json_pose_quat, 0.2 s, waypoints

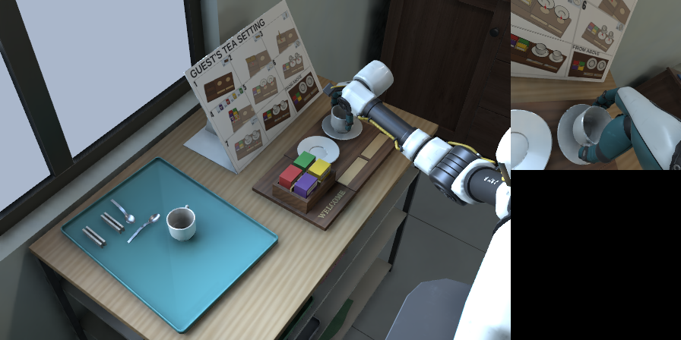R 539 -615 67, 1 1 -100, 72 -70 0, 69, tips 15 3 125, 24 88 126, 6 88 125, -10 43 57, -22 41 51. Base. Camera 119 473 1061, 37 -58 -72, -85 -53 -1
{"arm": {"position": [0.539, -0.615, 0.067], "rotation": [0.004, -0.921, -0.388, -0.009], "gripper": 0.069, "thumb": [0.015, 0.003, 0.125], "index": [0.024, 0.088, 0.126], "middle": [0.006, 0.088, 0.125], "ring": [-0.010, 0.043, 0.057], "little": [-0.022, 0.041, 0.051]}, "base": [0.000, 0.000, 0.000]}

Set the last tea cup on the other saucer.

{"arm": {"position": [0.539, -0.615, 0.068], "rotation": [0.004, -0.921, -0.389, -0.009], "gripper": 0.078, "thumb": [0.015, 0.000, 0.125], "index": [0.024, 0.093, 0.126], "middle": [0.006, 0.094, 0.125], "ring": [-0.010, 0.041, 0.064], "little": [-0.021, 0.039, 0.057]}}
